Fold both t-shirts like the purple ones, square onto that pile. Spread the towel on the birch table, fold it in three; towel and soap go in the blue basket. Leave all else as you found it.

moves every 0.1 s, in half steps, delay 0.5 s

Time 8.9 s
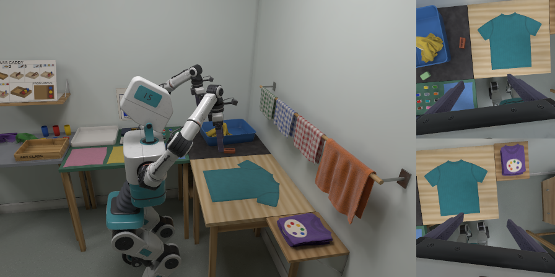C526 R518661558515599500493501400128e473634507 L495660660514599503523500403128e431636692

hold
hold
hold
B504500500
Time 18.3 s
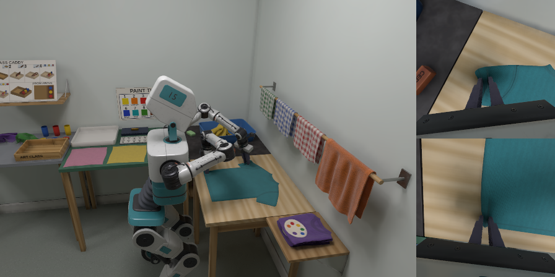C526 R503757645500600500518500402011e526680575 L573756676525594524568500427013e497669700

R502506493 L503504497
R502506493500500500500 L503504495
R502506493 L503504495
L503504497
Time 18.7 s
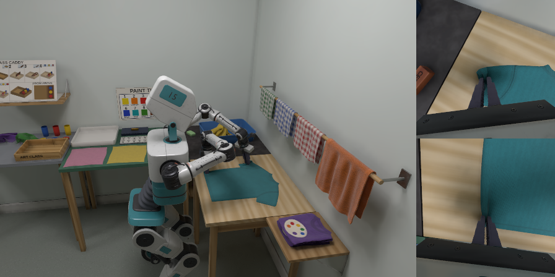C526 R503757645500600500518500402004e527679574 L574756675525594524568500427004e498670699

L503504497
hold
hold
hold
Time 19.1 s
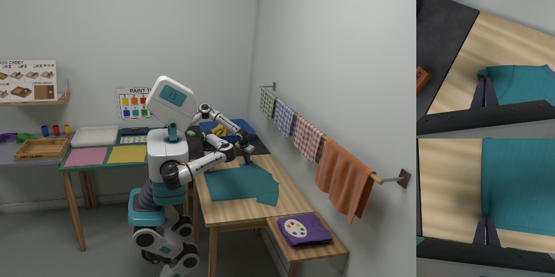C526 R503757644500600501518501402004e527679573 L575756674525594524568500426004e498670699

R502500496500500500500 L502492496501504502500
R500494494503500500500 L501478492501508502500
R500492494506500500500 L502470487501512502500
R502490496507500502500 L502470487501514502500
R500490494 L505472485501514502500
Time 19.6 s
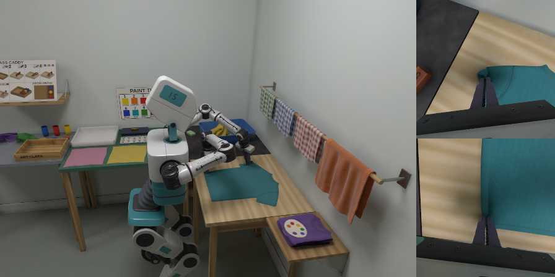C526 R503757643500600501518501402004e528679573 L575756674525594523568500427004e499670699

R502490493506500500500 L504470480501514502500
R501490492507500502500 L503470476501516502500
R502488490507500502500 L506470474501516502500
R502490487507500502500 L508470469503518500500e503484482
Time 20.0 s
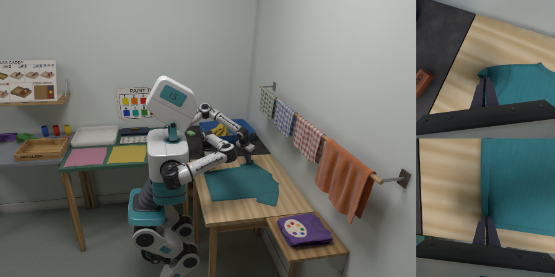C526 R503756643500600503518503402004e529679571 L575752672526594523564501423004e498668698

R502490487507500502500 L507472465504518502500e505482478
R503490485507500502500 L506474461504518502500
R503492485508500501500 L508476459501518502500
R501494483508500501500 L509480455501520502500
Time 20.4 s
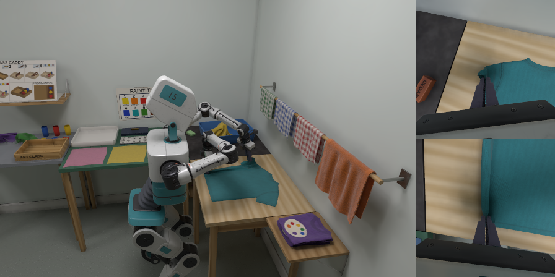C526 R503753641499600508518508402004e531678566 L576745668527594521554503416004e498666697

R503492482507500502500 L511484454503520500500
R504494480508500503500 L510488450503520500500
R503496482508500503500 L510492450503520500500
R503498482508500501500 L510496450503520500500e514496467
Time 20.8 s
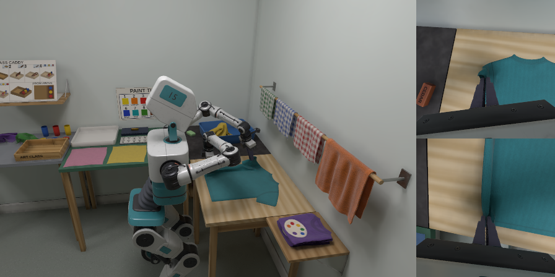C526 R504751638498599513517513402004e533678560 L578739660529594519542505410004e499663693

R504498480508500501500 L510502450503520500500
R504500480508500503500 L508506451503520500500
R503502482508500503500 L509512453503518500500
R504504483508500501500 L509514455503518500500
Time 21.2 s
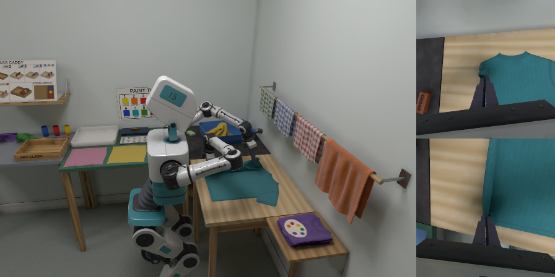C526 R505749634497598519517520403004e535678552 L580735650531594516528507404004e502663688

R503504485508500501500 L508516457503520500500
R503506485507500502500 L508522459502520499500
R501506486507500502500 L507524465503518497500
R502506487507500502500 L505526469504516499500e509508479
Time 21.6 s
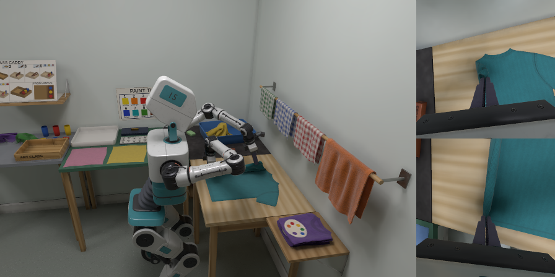C526 R506749630495597526517526405004e536680543 L582735639533593514513510401004e505663681

R501508489507500502500 L505528472503516500500e510510481
R501508492507500502500 L505528475502516499500
R502508493506500500500 L505528478502516499500
R502508493506500500500 L503528482502514499500
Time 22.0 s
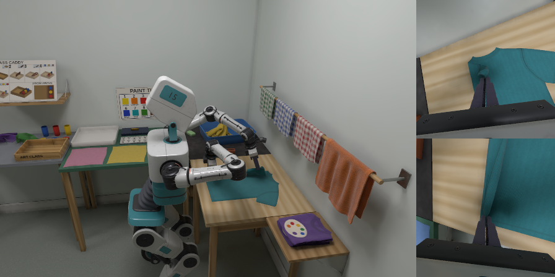C526 R506750626494595532517532407004e537682535 L584739629535593511499512401004e508666676

R500508494506500500500 L503526485502514499500
R502508496506500500500 L501524489503514500500
R500506497504500502500 L501522492503510500500
R500504497 L500512494500506500500
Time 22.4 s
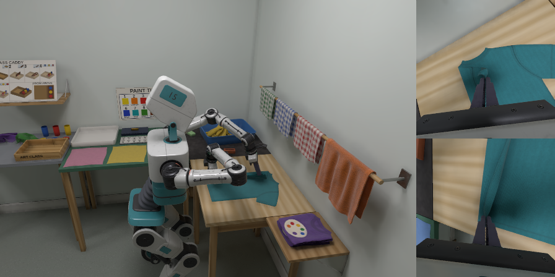C526 R506751624493593537516537409004e537685529 L585745623536593509486514402004e510668672

L499504498
hold
hold
R500500497493500498510 L500502497496502501508
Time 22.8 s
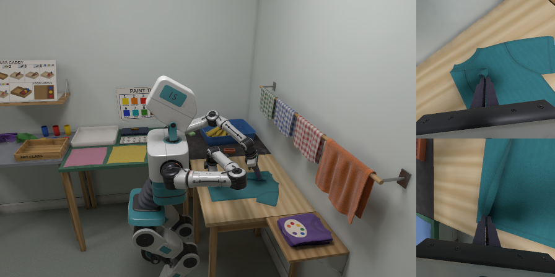C526 R507753623493591541516541410004e537687525 L585751620537593506476516404004e512672671

R500500494482500497518 L499502496490504503520
R502500493475500495500 L496502493485506505500
R502502490474500494526 L495502488484506506528
R503502485474500494500 L494502484485504505500
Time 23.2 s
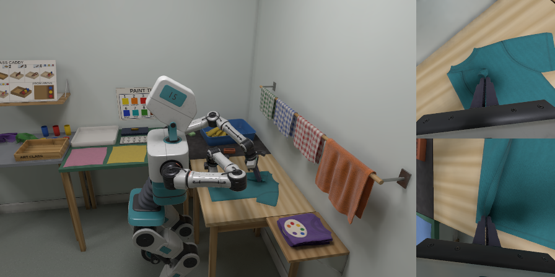C526 R507754622493591541516542411004e537688524 L585752619537593505473516405004e512673671

R504502480473500496500 L494502481487504503504
R505504478476500497500 L492502475
R504504473478500495500 L491502471e504494480
R505502469480500496500 L488502468
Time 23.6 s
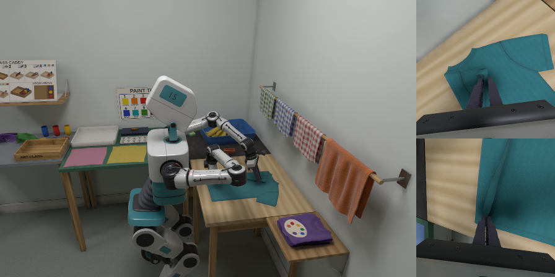C526 R507754621494595530517531406004e537684531 L585753618536593498470509405024e512674674

R507502471485500497500e497484505 L490500469
R505500472 L490498469
R505496472 L490494467
R505484469 L490484469
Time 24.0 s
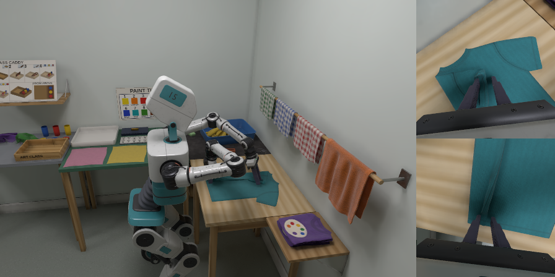C526 R508754617498599511518511402030e537679540 L583753614533594489468500405036e512677676

R505470469 L491472474
R505454469 L493454480
R505446469 L495446485
R504464480 L498464494
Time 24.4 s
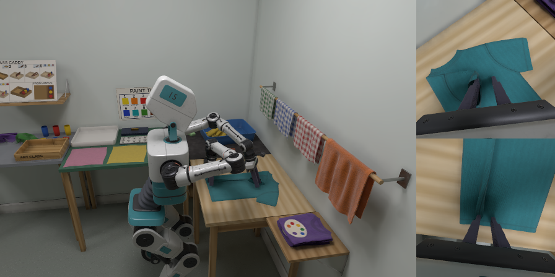C526 R509754611500600500518500402030e536676541 L581753607533594489468500405036e513675672

hold
hold
L500500500
hold
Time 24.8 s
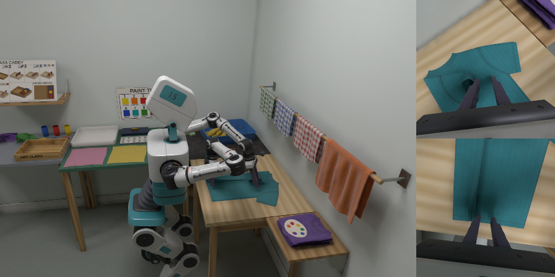C526 R510748604500600501518501402030e535674533 L579747601533594489467500405036e512672668

hold
R505498478 L491496521500496503500e493490514
R509494453500502497500 L483492541500494506500e488482529
R516492439500506497500 L476490552501492507500e486484539
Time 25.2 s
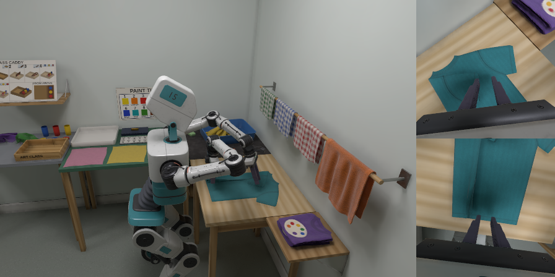C526 R511744602500600500518500402030e534672530 L579743600533594489468500405036e512671668

R521492435500506497503 L469492556502490509497
R525492431499506496500 L464492554502488509500
R528490429499506496504e472502421 L462490551503488510500
R533492427499506496500e465504419 L457492542503486510500
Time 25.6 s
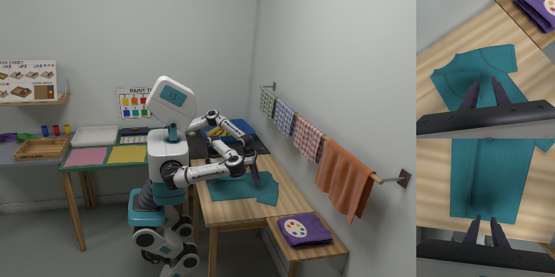C526 R511743598500600500517500402030e534672528 L577742603532594490469500405036e511670669

R536494428499506496500e462510422 L455496530503486510500
R541494431499506496500 L452498515503486510500
R545494436499508496500 L448500497502486512500
R546496443499510496500 L439502484502486512500
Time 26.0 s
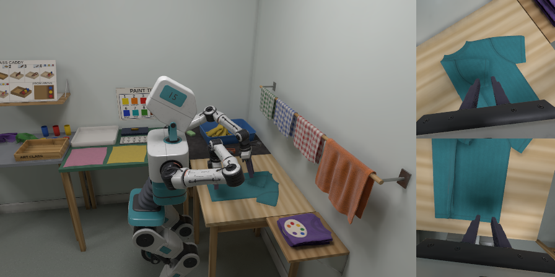C526 R516741584503600501513500401034e530673512 L570740615527596493477499403033e508667679

R549498450498510494503 L430502476501488510497e494480492
R562500455498512491500 L422502470501488510500e494478490
R574500458498516488500 L419504464499488511500e497482484
R588500465498516488500 L421506460499488511500e499486480
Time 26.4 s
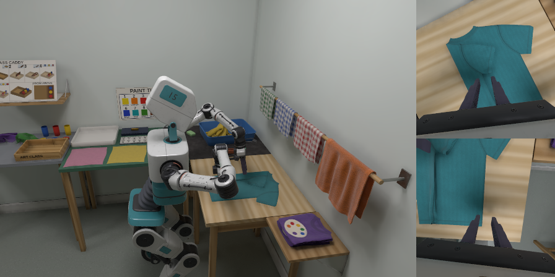C526 R524740568506600501508501400034e522675494 L560739620521598497487500401033e504663684

R599500471498516488500 L424506460499488511500e502488475
R604502480498518488500 L434506459501488510500
R603504488500518487500 L444506459499490508500
R594504499500516487500 L452510456498492507500
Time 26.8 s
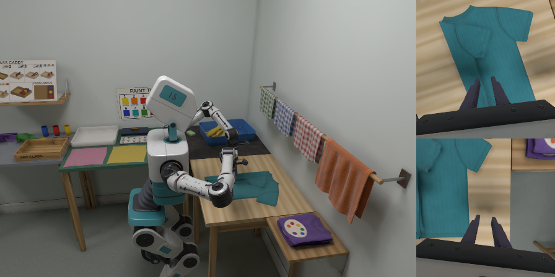C526 R537740557511599500499500400034e515679484 L544739615514599499497500400031e503660682

R582504509498514488500 L460514453500494506500
R571510521498514488500e531492542 L467518446500494506500
R564518532498514488500 L473522444498494504500
R556520541498512491500 L476524444498494501500e509502445
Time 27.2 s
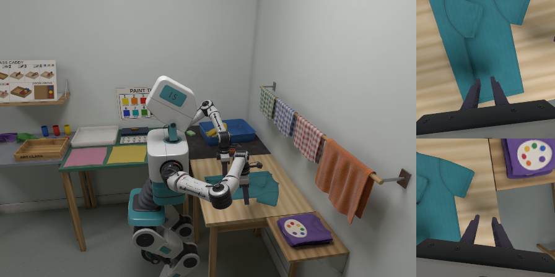C526 R559740551519598497486500401037e516681484 L528741606507600501507500400030e503656677

R547526549498510491500 L479522444498494501500e507504444
R541528552498510491500 L483522446500496503500e508510448
R537528553499510493500 L488522449498496504500e508514451
R530524551500508494500 L492520454
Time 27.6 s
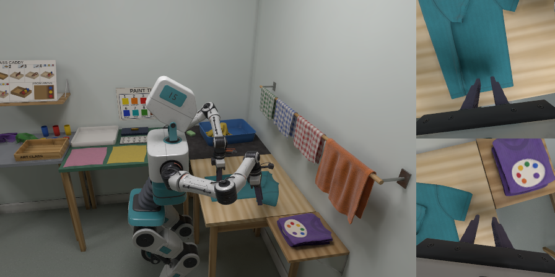C526 R576742553525597493475500403037e521681491 L520744595503600501512500401030e505657667

R524524543500506494500 L493520461498498501500
R514526525 L496524477
R505526509500502497500 L501526492
R501522502 L502522499
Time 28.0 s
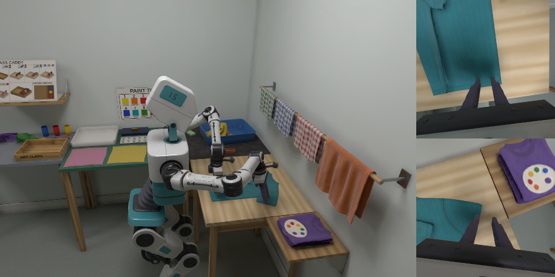C526 R586748563529595489467499406037e529681504 L515749583501600501516501401030e507658655

R498516501 L501518502
R500510500
R500506500500498500497
R500506500501498502509 L500504500
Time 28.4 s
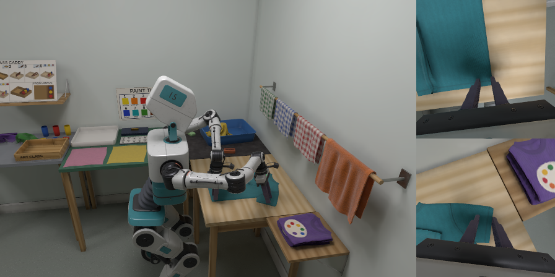C526 R591753571531594487463500407037e534684513 L514754576500600500517500401030e509661647

R500506500501500502500
hold
hold
R500506500500500500500
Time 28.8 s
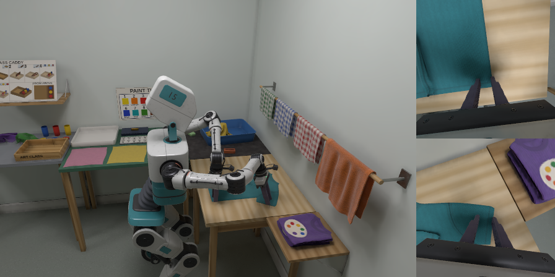C526 R591755571532594487462500407037e534685513 L514757576500600500517500402030e509663646

hold
hold
R499506498500500500495 L500504500500500500495
hold
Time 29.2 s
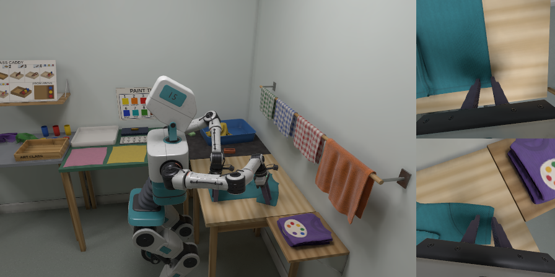C526 R591755571532594487463500407036e534685513 L514757576500600500517500402030e509663646

hold
hold
hold
L500504500
R500506500501500502495 L500504503500500500497
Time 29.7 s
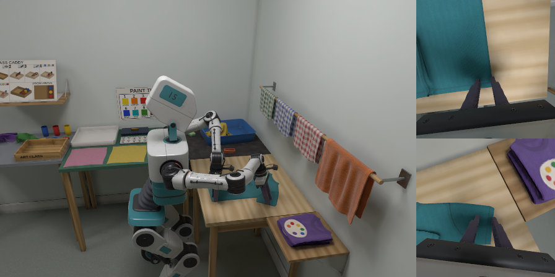C526 R591755571532594487463500407035e534685513 L514757576500600500517500402030e509663646

R500506503
R501506504500500503496 L500504503500500500496
R502506506 L500504506
R502506506500500500495 L500504506500500500496
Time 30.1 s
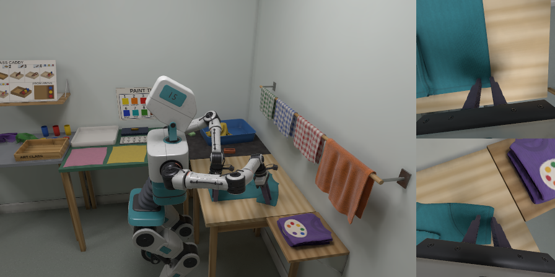C526 R591755571533594487463500407031e534685513 L514757576500600500518500402025e509663646

R502506506 L498504507500500500500
R502506506500498500495 L500504506500500500496
R501506507 L500504506
R501506504501500502497 L500504506500500500497
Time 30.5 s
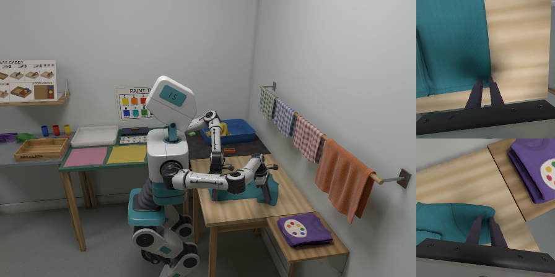C526 R591755571531594487462500407022e534685514 L514757576500600500518500402019e509663646

R501506504 L499504508
R502506506500500500497 L500504506500500500497
R502506506 L498504507
R501506504 L498504507
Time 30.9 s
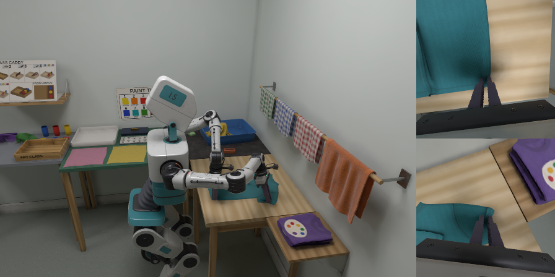C526 R591755573532594487463500407012e534685515 L514757577500600500518500402011e509663647

R501506504 L498504507
R501506504 L500504506
R501506504
hold
